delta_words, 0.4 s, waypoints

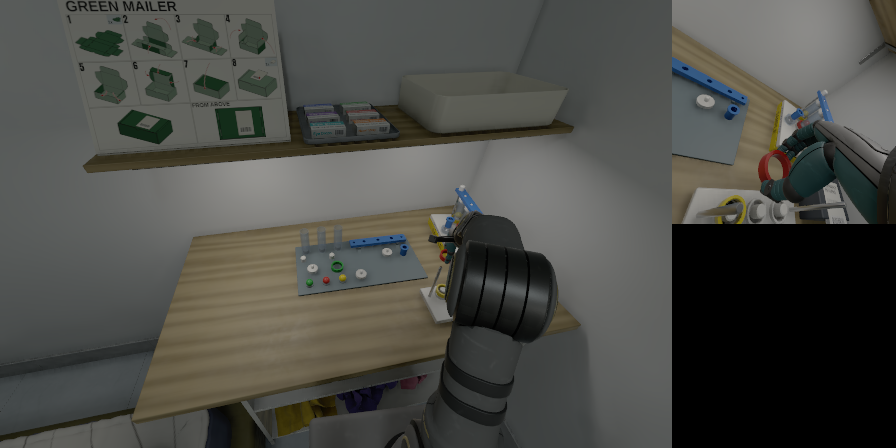R 324 546 518, 0 100 1, 35 0 94, 37, tips 13 14 104, 18 63 105, 3 63 105. Base. Camera 709, 0 64 77, 100 0 0

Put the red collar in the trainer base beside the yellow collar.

R right 59 down 66 near 25 cw 8 close 15t501514498i499491498m500495499 B500500500
